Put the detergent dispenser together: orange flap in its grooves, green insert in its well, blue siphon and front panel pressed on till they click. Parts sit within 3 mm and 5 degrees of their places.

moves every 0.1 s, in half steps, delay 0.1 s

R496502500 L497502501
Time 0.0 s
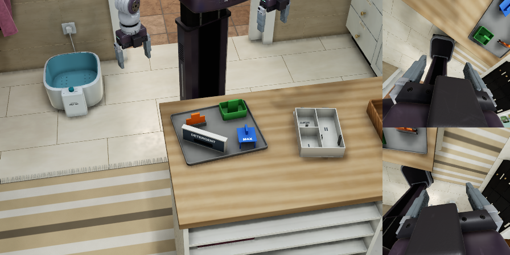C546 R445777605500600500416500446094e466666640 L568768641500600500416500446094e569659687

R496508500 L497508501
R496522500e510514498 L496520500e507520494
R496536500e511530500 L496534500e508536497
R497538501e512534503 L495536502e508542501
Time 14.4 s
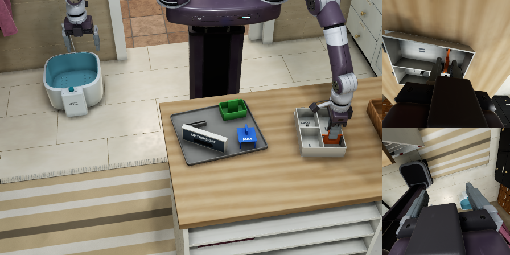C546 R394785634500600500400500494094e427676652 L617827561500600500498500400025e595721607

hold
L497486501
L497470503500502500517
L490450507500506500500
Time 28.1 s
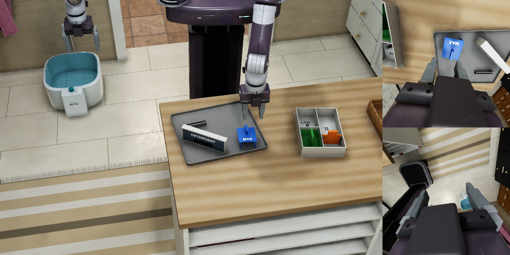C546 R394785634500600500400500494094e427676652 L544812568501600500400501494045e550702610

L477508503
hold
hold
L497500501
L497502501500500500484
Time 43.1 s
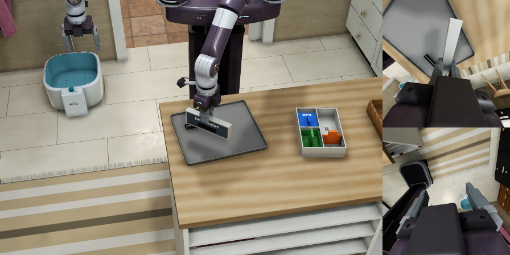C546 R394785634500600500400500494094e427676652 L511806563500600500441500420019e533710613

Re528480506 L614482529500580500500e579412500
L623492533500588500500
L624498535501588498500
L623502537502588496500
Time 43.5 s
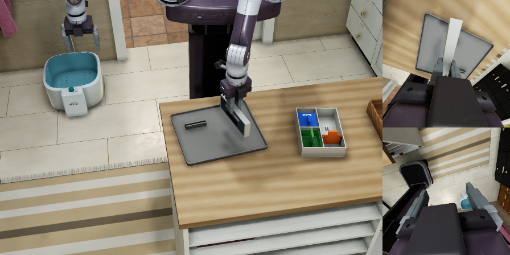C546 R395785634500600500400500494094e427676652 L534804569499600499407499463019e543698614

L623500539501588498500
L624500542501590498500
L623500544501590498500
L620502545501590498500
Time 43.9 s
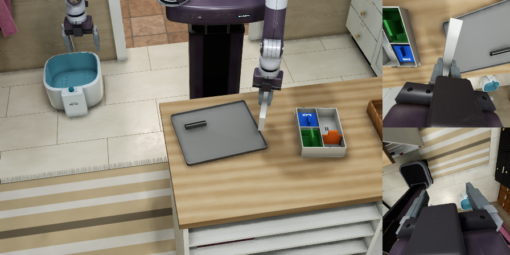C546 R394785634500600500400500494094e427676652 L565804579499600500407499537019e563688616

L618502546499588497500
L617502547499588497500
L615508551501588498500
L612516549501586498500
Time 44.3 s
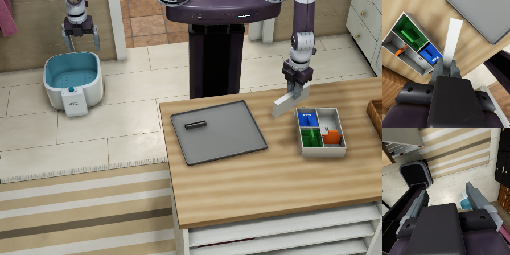C546 R394785634500600500400500494094e427676652 L590804590499600500450499587019e580686620

L597522543499578497500
L583524539499568497500
L558520528499548497500
L534516517501528498500
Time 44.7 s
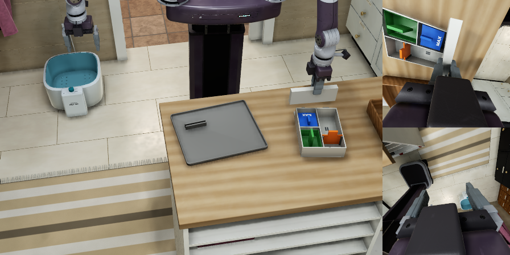C546 R395785634500600500400500494094e427676652 L609809597499600500496500600019e593688623

L514508508501514498500
L503502503
hold
hold
hold
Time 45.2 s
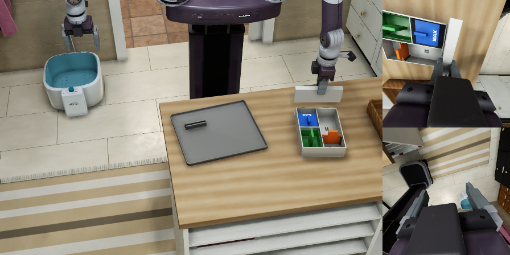C546 R394785634500600500400500494094e427677652 L611810599500600500503500600019e594689624

hold
hold
L497498503
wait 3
Re534484508 L496506500
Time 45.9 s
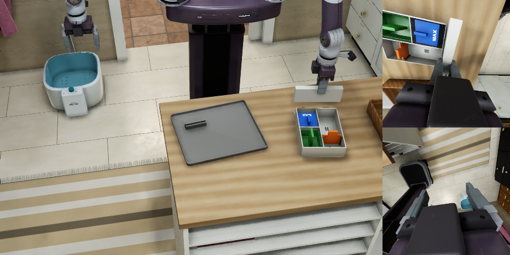C546 R394785634500600500400500494094e427676652 L611810599500600500503500600019e594689624

L496514500
L497524501
L499530502
L499536502498500499500
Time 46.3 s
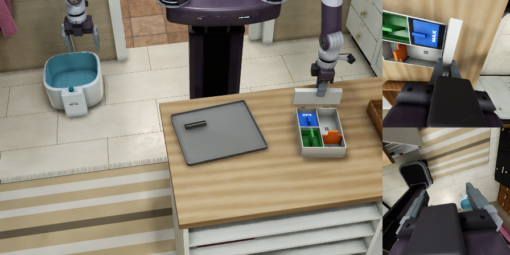C546 R394785634500600500400500494094e428677653 L611814599500600500503500600019e595693622

L497536501
L497530503
L497524501
L497518501
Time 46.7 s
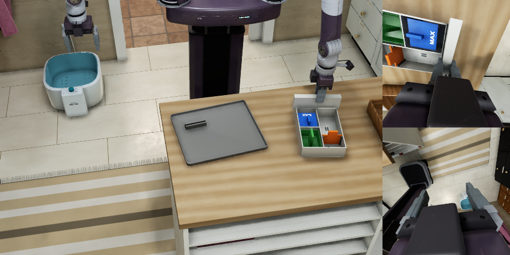C546 R394785634500600500400500494094e428677652 L611821599500600499503501600019e597698620

L497510501
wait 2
L497500501
hold
L497502501
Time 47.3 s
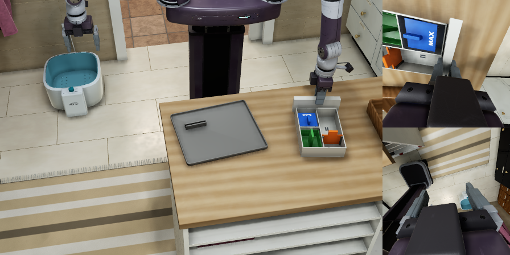C546 R394785634500600500400500494094e428677652 L611823599500600499503501600019e597700619

L496508500
L496514500
L497516501
L497516501
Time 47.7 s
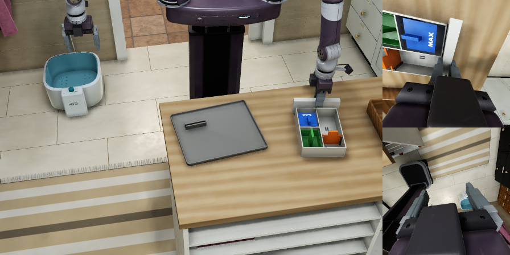C546 R394785634500600500400500494094e428677652 L611825599500600499503501600019e597702618

L497518501
L497518501
L497524503
L497530503
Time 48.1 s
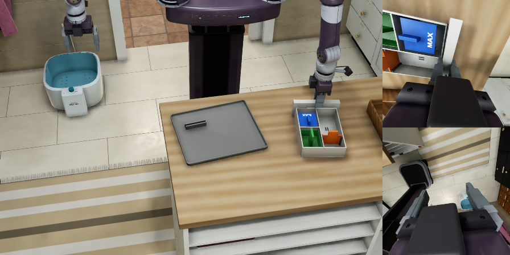C546 R394785634500600500400500494094e428677652 L611827599500600499503501600019e598704618

hold
L497528501
L497518501
L497508501
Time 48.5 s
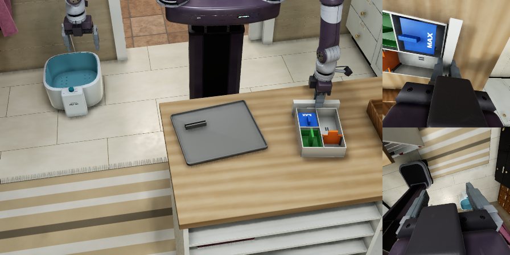C546 R394785634500600500400500494094e428677652 L611827599500600499503501600019e598704618

L497500501
L497494501
hold
L495494502
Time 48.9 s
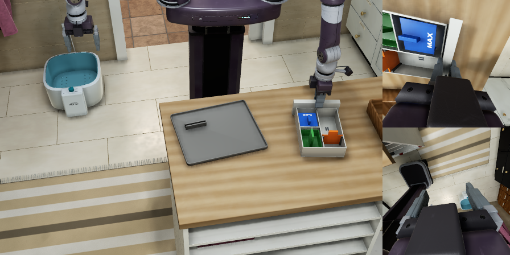C546 R395785634500600500400500494094e428677653 L611826599500600500503500600019e597703618

hold
hold
hold
L498502499
L496508498498500499519
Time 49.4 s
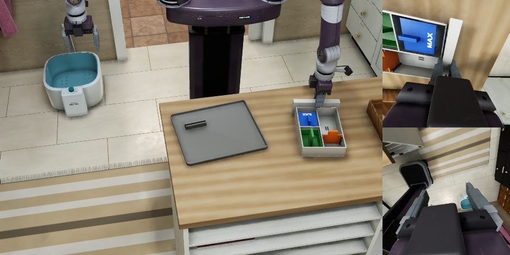C546 R394785634500600500400500494094e428677652 L611826599500600500503500600019e597703618

hold
hold
L497502503
L497500503500500500504
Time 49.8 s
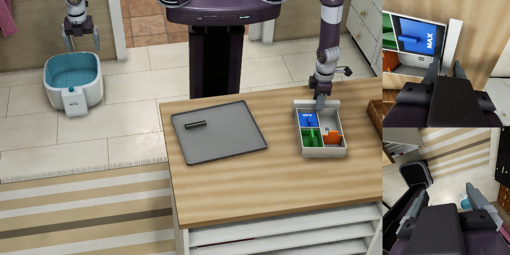C546 R394785634500600500400500494094e428677652 L611827598500600499503501600038e597703618

L497486503
L497468503500500500524
L495438507
L490412513500500500514
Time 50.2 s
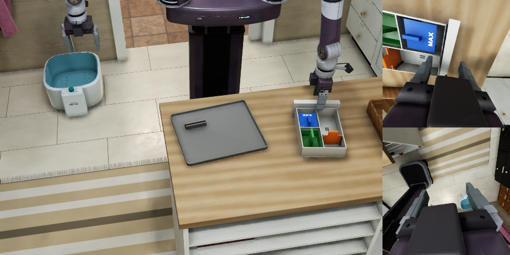C546 R394785634500600500400500494094e428677652 L611819599500600499503501600066e596696621

L487396518
L486394522503500499500
L487418520
L489444515
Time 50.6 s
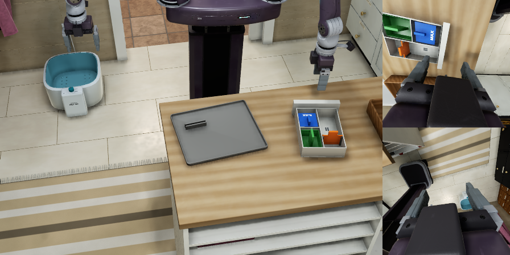C546 R394785634500600500400500494094e428677652 L609798603500600499503501600081e590679632

L493472506
hold
hold
hold
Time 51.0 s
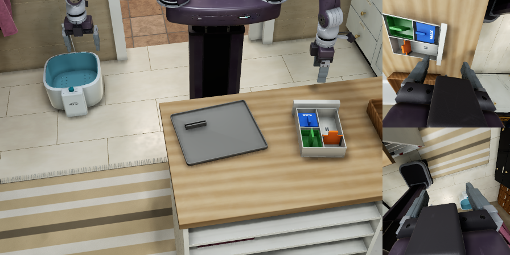C546 R394785634500600500400500494094e428677652 L608794604500600499503501600081e589676634

L497502503500500500500
hold
hold
L496500500
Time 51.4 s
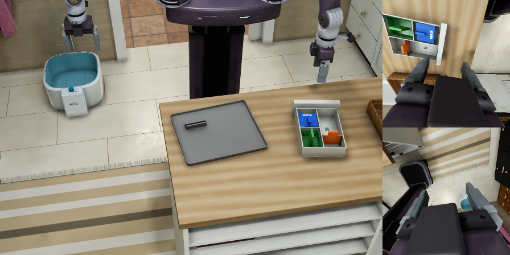C546 R394785634500600500400500494094e428677652 L608795604500600499503501600081e589676634

hold
hold
hold
hold
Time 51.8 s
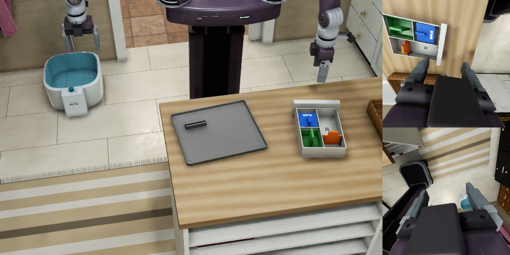C546 R394785634500600500400500494094e428677652 L608794604500600499503501600081e589676635

hold
hold
hold
hold
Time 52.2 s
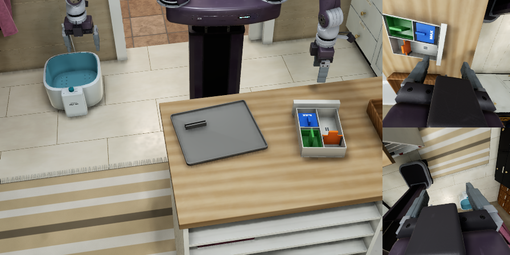C546 R394785634500600500400500494094e428677652 L608794604500600499503501600081e589676635

done
